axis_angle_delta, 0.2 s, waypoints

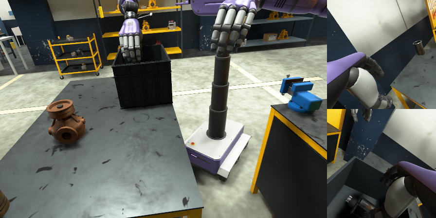R 671 -307 1223, 5 10 -99, 78 61 11, 118, tips 26 9 218, 37 154 219, 6 154 220, -22 155 213, -48 158 190. L 762 288 1348, 38 -6 -92, -90 -27 -35, 90, tips 27 -24 218, 37 -140 219, 7 -140 220, -22 -141 213, -48 -145 192. Camera 1525 625 1539, -65 -57 -50, -63 77 -7

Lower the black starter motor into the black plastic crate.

right position: -1.6 -0.4 9.5; rotation: 0.14 -0.99 0.01 6.7; gripper: 11.9; thumb: 0.0 0.0 0.0; index: 0.0 0.0 0.0; middle: 0.0 0.0 0.0; ring: 0.0 0.0 0.0; little: 0.0 0.1 0.0
left position: 0.0 0.0 0.1; rotation: 0.36 -0.86 0.36 0.6; gripper: 8.9; thumb: 0.0 0.0 0.0; middle: 0.0 0.0 0.0; little: 0.0 0.1 0.0
